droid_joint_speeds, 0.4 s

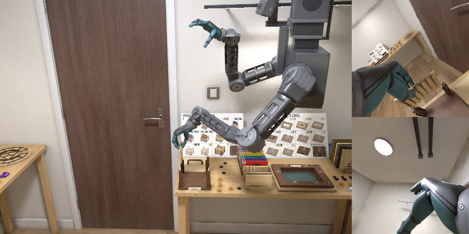R joints 61 7 -34 119 19 -56 50, 503 92 834, 53 77 -34, 48 6 88, 96, tips 15 -12 123, 21 106 124, 4 106 125, -13 107 122. L joints 34 21 -48 89 7 -74 50, 606 120 235, 2 5 -100, -100 -9 -3, 8, tips 15 -35 125, 21 -59 125, 4 -58 125, -13 -57 122. Torso joints 656. Base. Camera 241 1653 992, 23 -91 -35, -97 -24 -3

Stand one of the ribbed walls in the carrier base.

[0.00, 0.00, 0.00, 0.00, 0.00, 0.00, 0.00, 0.00, 0.000, 0.000, 0.000, 0.000, 0.000, 0.000, 0.000, 0.000, 0.000, 0.000, 0.000, 0.000, -0.04, -0.03, -0.02, -0.11, -0.05, 0.12, 0.02, 1.00, 0.000, 0.000, 0.000, 0.000, 0.000, 0.000, 0.000, 0.000, 0.000, 0.000, 0.000, 0.000, 0.000, 0.000, 0.000, 0.000]
